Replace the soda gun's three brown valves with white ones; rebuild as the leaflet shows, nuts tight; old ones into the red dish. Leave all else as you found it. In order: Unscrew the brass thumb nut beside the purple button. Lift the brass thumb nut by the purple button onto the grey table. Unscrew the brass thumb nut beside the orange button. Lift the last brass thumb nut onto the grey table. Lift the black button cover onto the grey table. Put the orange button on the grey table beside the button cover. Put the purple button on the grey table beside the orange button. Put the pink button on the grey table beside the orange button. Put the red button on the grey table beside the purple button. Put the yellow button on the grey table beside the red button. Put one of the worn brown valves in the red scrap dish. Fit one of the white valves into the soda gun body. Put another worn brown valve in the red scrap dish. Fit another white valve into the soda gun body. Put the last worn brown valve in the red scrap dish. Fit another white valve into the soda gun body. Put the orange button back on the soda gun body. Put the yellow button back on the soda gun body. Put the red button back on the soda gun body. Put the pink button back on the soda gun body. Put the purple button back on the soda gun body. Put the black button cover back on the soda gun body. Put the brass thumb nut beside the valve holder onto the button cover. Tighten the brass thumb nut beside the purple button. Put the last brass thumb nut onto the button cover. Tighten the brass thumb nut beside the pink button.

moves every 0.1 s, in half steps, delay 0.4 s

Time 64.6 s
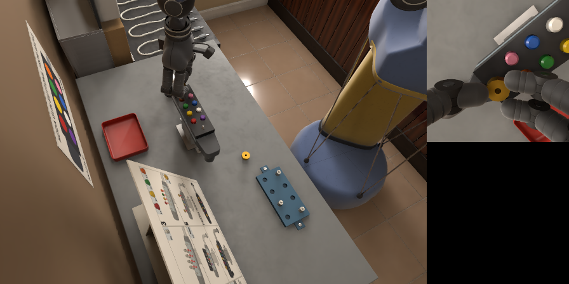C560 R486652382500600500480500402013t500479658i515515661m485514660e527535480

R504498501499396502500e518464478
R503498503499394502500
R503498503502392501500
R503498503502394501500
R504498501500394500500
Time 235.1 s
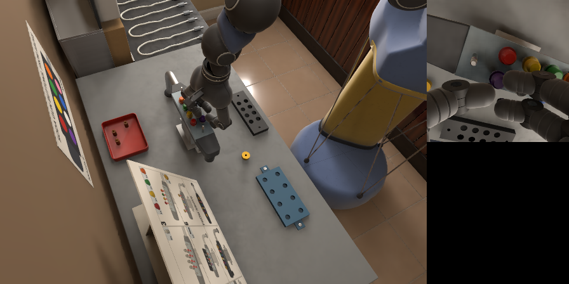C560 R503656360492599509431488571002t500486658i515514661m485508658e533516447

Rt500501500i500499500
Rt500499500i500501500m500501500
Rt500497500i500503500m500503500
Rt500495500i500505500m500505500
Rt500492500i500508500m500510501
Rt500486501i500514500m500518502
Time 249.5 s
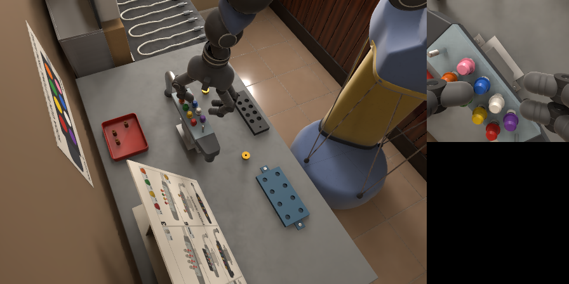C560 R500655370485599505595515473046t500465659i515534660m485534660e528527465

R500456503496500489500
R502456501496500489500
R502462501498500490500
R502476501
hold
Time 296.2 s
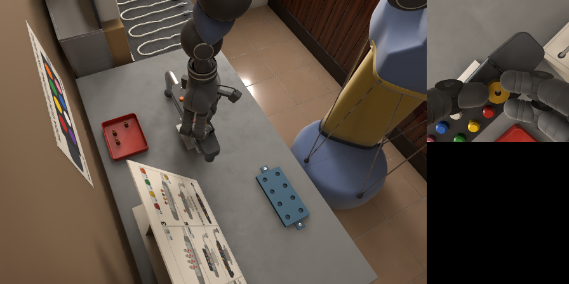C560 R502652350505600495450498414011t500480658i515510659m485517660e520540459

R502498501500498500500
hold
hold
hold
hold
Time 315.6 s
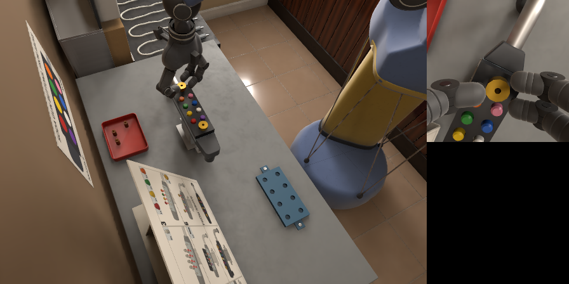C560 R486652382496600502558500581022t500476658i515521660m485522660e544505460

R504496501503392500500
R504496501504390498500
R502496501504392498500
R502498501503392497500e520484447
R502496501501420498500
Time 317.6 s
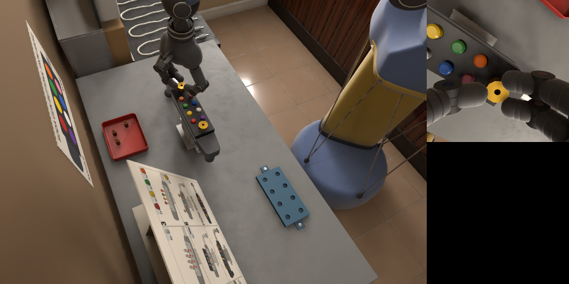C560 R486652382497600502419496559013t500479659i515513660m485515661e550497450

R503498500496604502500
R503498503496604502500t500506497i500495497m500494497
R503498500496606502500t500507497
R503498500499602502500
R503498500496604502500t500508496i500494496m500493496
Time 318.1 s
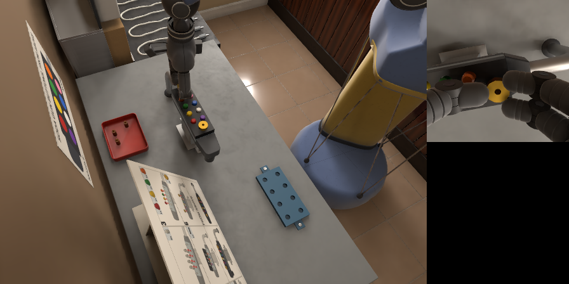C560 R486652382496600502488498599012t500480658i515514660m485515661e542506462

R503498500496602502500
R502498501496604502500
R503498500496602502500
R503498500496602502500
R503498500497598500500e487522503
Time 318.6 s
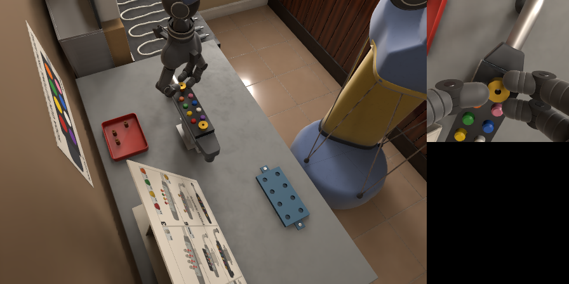C560 R486652382497600502580502560012t500480659i515514660m485515660e535519472

R502498501497594500500
R503498500497594503500e486524504
R502498501496600502500
R502498501496604502500
R502498501496604502500
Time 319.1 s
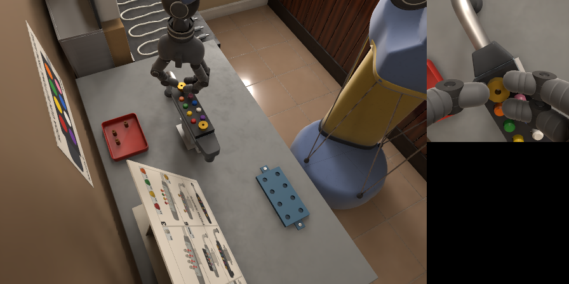C560 R486652382497600502599503484012t500480659i515514660m485515660e531525475

R502498501496602502500
R502498501496604502500e482536506
R502498501496604502500
R502498501496604502500
R502498501496604502500
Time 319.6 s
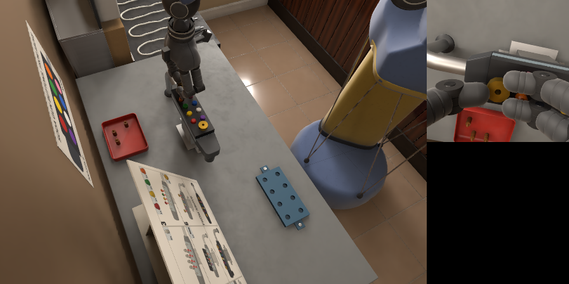C560 R486652382497600502548503412012t500480659i515514659m485515661e528533479

R500498500497600500500e487530500
R500498500497594500500e500494490
R502498501497594503500e503488493
R502498501497598503500
R500498503496586502500
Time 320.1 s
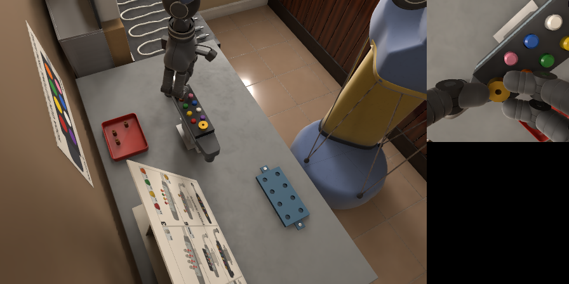C560 R486652382497600502458500409012t500480658i515514659m485515661e524542482

R500498503497550500500
R500498503499518502500
hold
hold
R502496501500500500500
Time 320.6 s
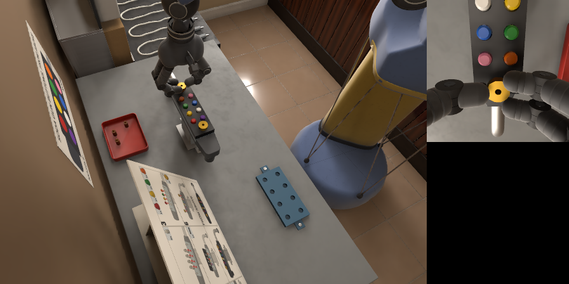C560 R486652382497600502406498466012t500480658i515514660m485515661e523544482

hold
hold
hold
R502498501502494501500t500505498i500495498m500495497e502490494
R500498503502488501500t500501499i500499499m500498499e509474489
R500498503502472501500t500499500i500501500m500501500
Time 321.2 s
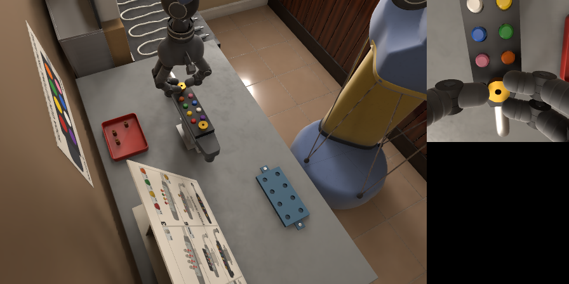C560 R486652382497600502404498470012t500480658i515514660m485515661e523544482

R500498503502452501500t500498500i500503500m500503500
R502498501501426498500t500496500i500504500m500505500
R502498501501406498500t500496500i500505500m500505500
R504496501503398500500t500496500
R504496501503396500500t500499500i500503500m500503500e513466484
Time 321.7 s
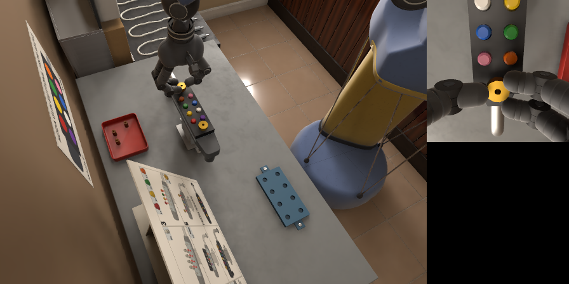C560 R486652382497600502409498458013t500479658i515515660m485515660e524540480

R504494501504396498500t500501501
R503496503504396498500i500502501
R502496501504396498500i500501500
R502498501504396498500t500501500
R503496500503396500500e516468480
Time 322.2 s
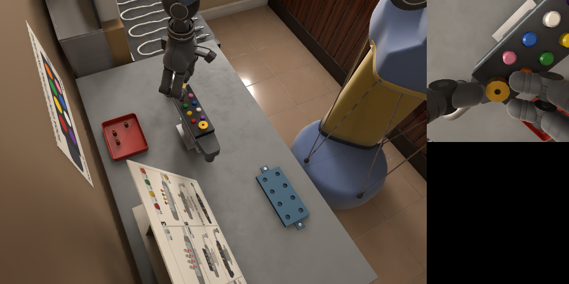C560 R486652382497600502472501404023t500475658i515520660m485521661e527533479

R504496501501396498500
R503494503504396498500
R503496503504396498500e516468474
R502496501504398498500
R502496501501396498500
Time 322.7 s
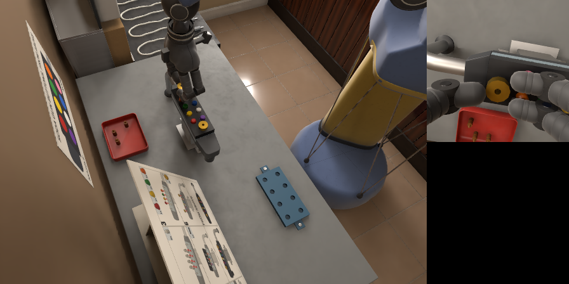C560 R486652382497600502568504427022t500477659i515521660m485522661e533522473

R503496500501398498500e517470473
R503496503503396500500
R503496503503396500500
R503496503504398498500
R502496501504396498500
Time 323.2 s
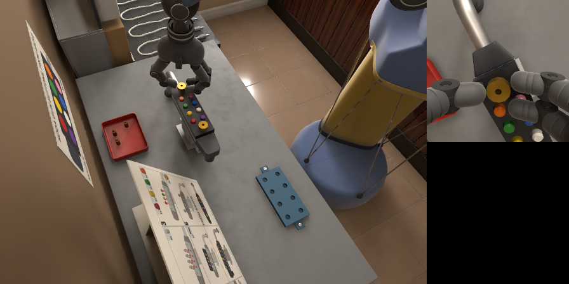C560 R486652382497600502600503503022t500477659i515521660m485522661e537514467

R503496500504396498500e520472460
R504498501503396497500
R504496501501396498500
R503496503501396498500e521476458
R502494501503392500500
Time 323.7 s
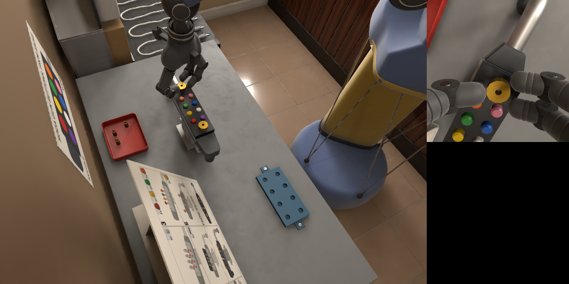C560 R486652382497600503557500582022t500477659i515521660m485522661e544505459

R502496501504392498500
R503496503504392498500
R503498503503392497500
R502496501501392498500
R502496501501424498500
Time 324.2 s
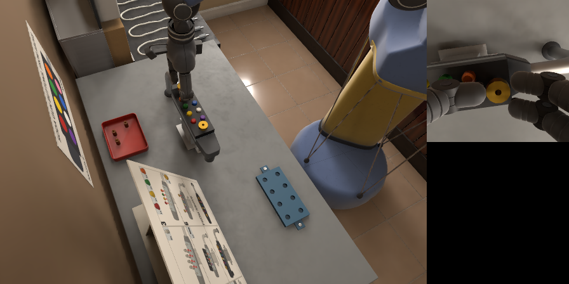C560 R486652382496600502465497594022t500477659i515521660m485522661e551496448

R502496501500464500500
R502496501
R503496503
hold
hold
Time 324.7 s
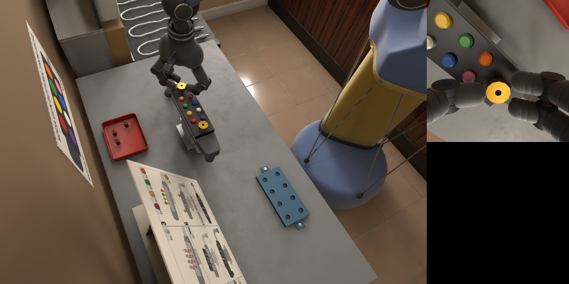C560 R486652382497600502407496538022t500477659i515521660m485522661e557491437

hold
R503496500
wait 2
R503494503t500502500i500499501m500498500
R503494503500502500500t500505500i500495501m500494500e484512510
R502494501500506500500t500505500i500495500e476516519
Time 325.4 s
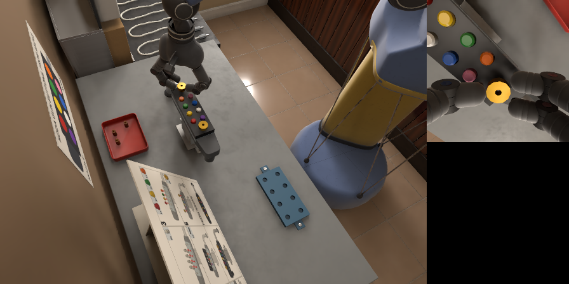C560 R486652382497600502407496537022t500477659i515521660m485522661e558491437

R502496501500512500500t500504500i500494500m500494500e472522528
R502498501499526502500t500499500i500494500m500494500e461534548
R502498501499544502500i500495500m500494500e445552574
R502498501499564502500t500500499i500499499m500499499e441560576
R503498500499578502500t500504498i500499498m500498498
R504498498499588502500t500508496i500497497m500496496
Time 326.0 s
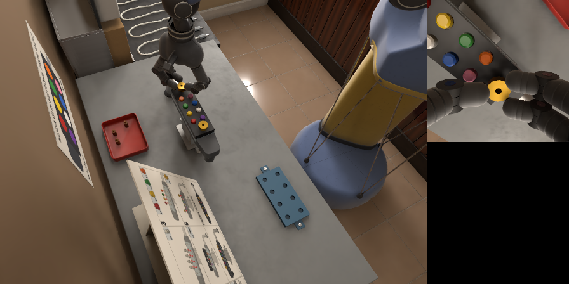C560 R486652382497600502410496542013t500480659i515516660m485516661e555492441

R503498500496594502500t500509496i500495497m500494496
R503498500496600502500
R503498503496604502500t500509496i500493497m500492496
R502498501497604500500
R502498501497604500500
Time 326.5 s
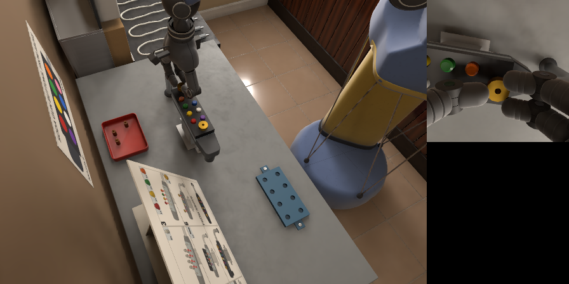C560 R486652382497600502462497592012t500480658i515514660m485515661e544504459

R502498501497604503500
R503498500497604503500
R502498501496604502500
R502498501496604502500e475542518
R502498501496604502500
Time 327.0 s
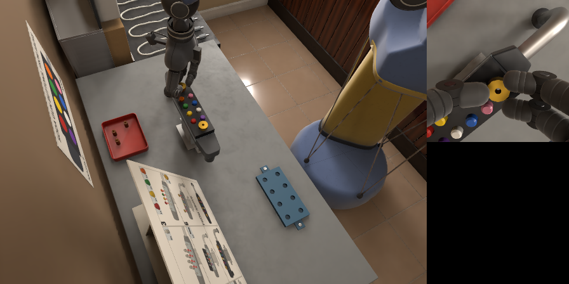C560 R486652382497600502543500590012t500480659i515514660m485515661e539512467

R502498501496602502500
R502498501496598502500e484526507
R502498501497592500500
R503498500497594500500e483526505
R502498501496600502500
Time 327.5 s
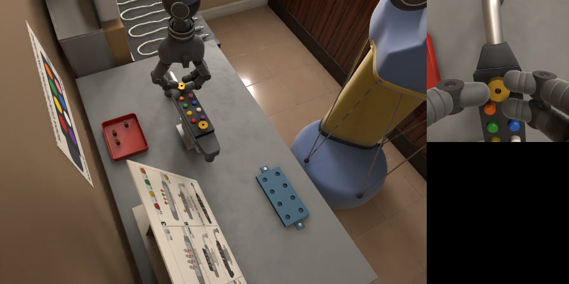C560 R486652382496600502598503519012t500480659i515514660m485515661e533522473

R502498501496604502500
R502498501496602502500
R502500501496602502500
R502500501497604503500e482538509
R502500501497604503500
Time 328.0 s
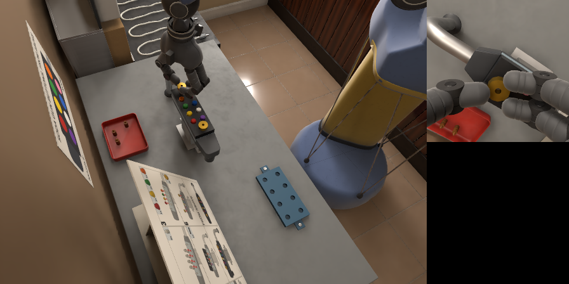C560 R486652382497600502570504429012t500481659i515514660m485515661e529530477

R502500501496604502500
R502500501496602502500
R502500501496600502500e485534506
R502500501496596502500e495508496
R502500501496594502500e503488493
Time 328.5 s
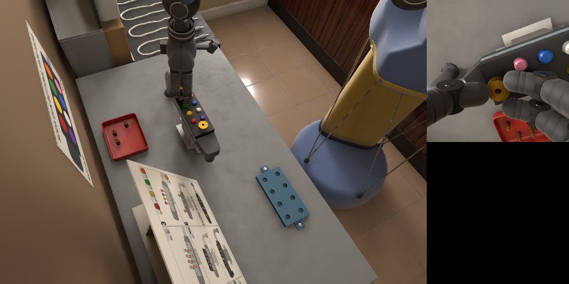C560 R486652382497600502495502400012t500480659i515514660m485515661e526537480

R502500501497598503500
R502500501497586503500
R502500501497550500500
hold
hold
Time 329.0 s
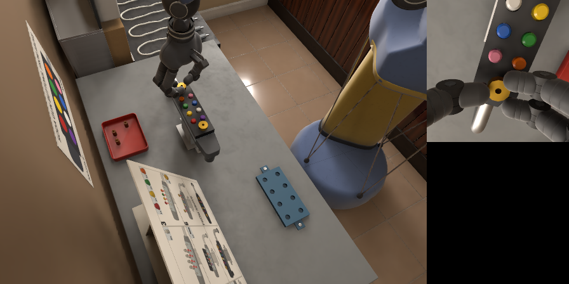C560 R486652382497600502414498448012t500481659i515515660m485515661e524541481

R503496500500500500500
Rt500508496i500494497m500491494
hold
hold
R504496501500500500500
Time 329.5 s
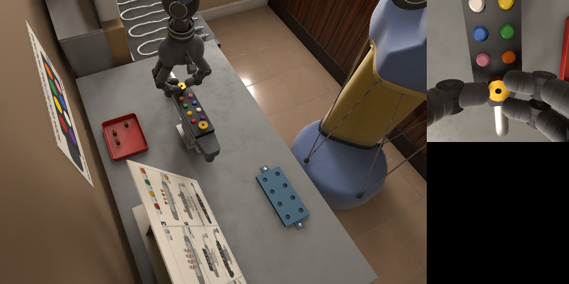C560 R486652382497600502405498469012t500480659i515515660m485515661e523544482

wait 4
R502498501500496503500t500504498i500496499m500495497e501494493
R502498501500488503500t500501500i500499500m500499500e506482489
R502498501502472501500t500499500i500502500m500502500
R502500501503454500500t500497500i500503500m500503500
R502500501503428500500t500495500i500505500m500505500e506480489
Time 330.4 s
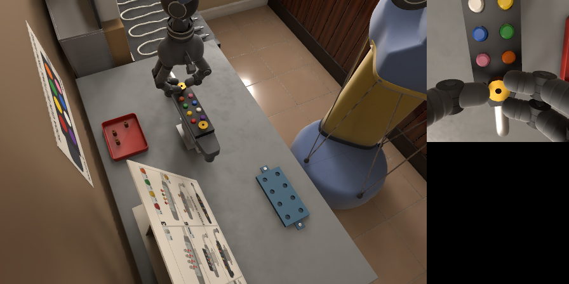C560 R486652382498600502405498469012t500481659i515515660m485515661e523544482

R502496501503408500500t500494500i500506500m500507500
R503494503503398500500t500496500m500505500
R503496503503398497500t500501500m500502499e511472486
R502496501503396497500
R503496500504396498500
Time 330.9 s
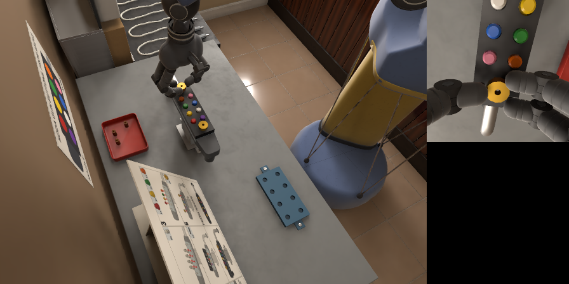C560 R486652382497600503420499440017t500478659i515517661m485518661e525538480

R504496501503396500500
R503498503503398500500e515470481
R502496501504396498500
R503496500504396498500
R503496500503396497500
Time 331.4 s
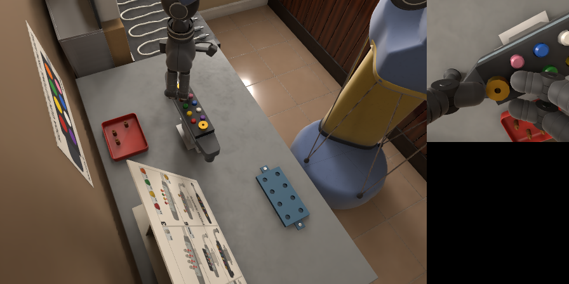C560 R486652382497600502501502400023t500476659i515521661m485522660e529529476

R503496503501398498500e516468477
R503496503503396500500
R503494503503396500500
R503496500504396498500
R502496501504398498500
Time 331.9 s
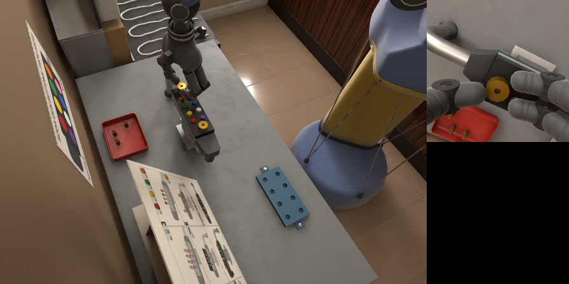C560 R486652382497600502581504441022t500477659i515521661m485522660e534519471

R502496501503398500500
R503496503501396498500e519472467
R503496503503396497500
R503496503504396498500
R503496500503394500500
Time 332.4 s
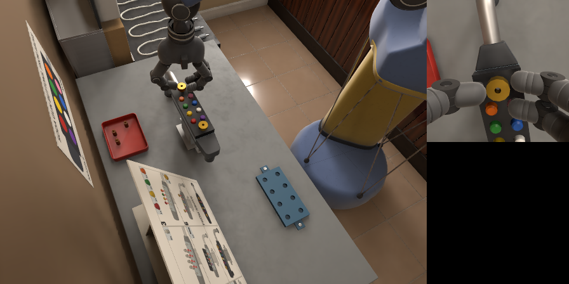C560 R486652382497600503595502530022t500477659i515522661m485522660e540509463

R503496500501392498500
R503496503503392497500e522476454
R503496503504392498500
R503496503504392498500
R503496500503390500500
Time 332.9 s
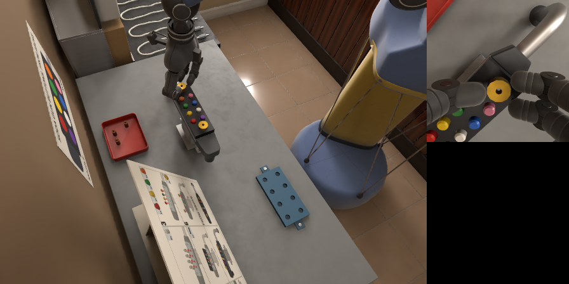C560 R486652382496600502531499595022t500477659i515522661m485522660e547501454

R502498501501392498500
R503496503503396497500
R503496503501426498500
R502496501500468500500
R502496501
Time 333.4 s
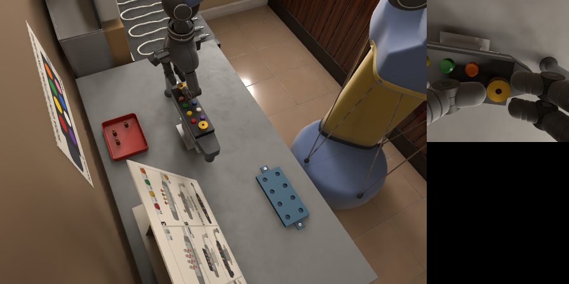C560 R486652382497600503439496579022t500477659i515522661m485522660e554493442

R502496501500500500500
Rt500503500i500498500m500498500
Rt500506500i500494500m500495500
R502496501500502500500m500495500e484512510
R502496501500504500500t500499500i500494500m500495500e478516521
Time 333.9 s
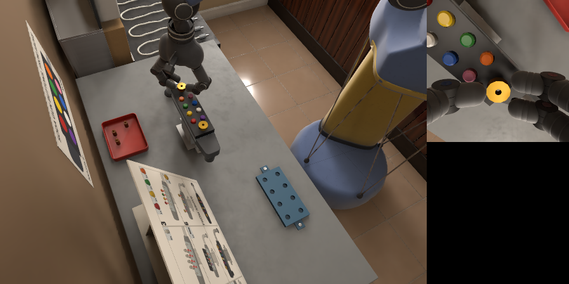C560 R486652382497600502407496537022t500477659i515522661m485522660e558490436

R500496503499508502500i500494499m500495499e476520527
R500496503499522502500i500494500m500495500e465530543
R502498501499540502500i500495500m500495500e450546568
R504498501499560502500t500502499i500500499m500499499e441558579
R504498501497574500500t500506498i500499498m500497498
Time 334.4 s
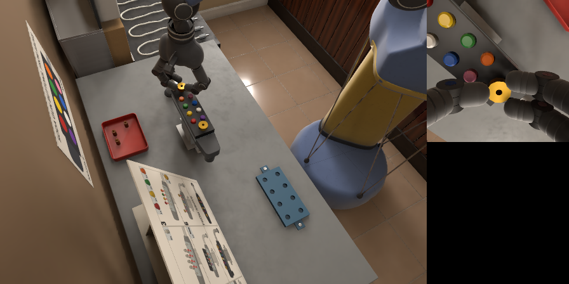C560 R486652382497600502408496538014t500480660i515516661m485517660e557491438

R506498499497584500500t500509496i500496496m500495496
R506498499499594502500t500509496i500494497m500494497
R503498500497600503500m500493496
R503498500496604502500
R503498500496604502500i500493496
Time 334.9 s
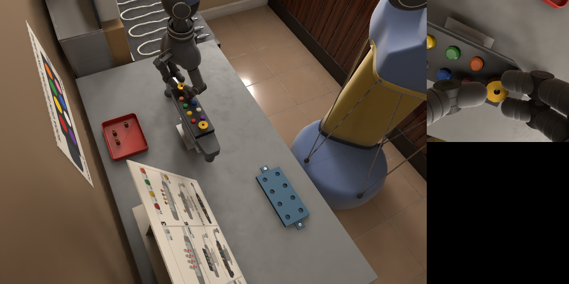C560 R486652382497600501436497577012t500479659i515512660m485515660e546502456

R503498500496606502500
R503498500496604502500
R503498500496604502500
R503498500496604502500
R503498500496604502500
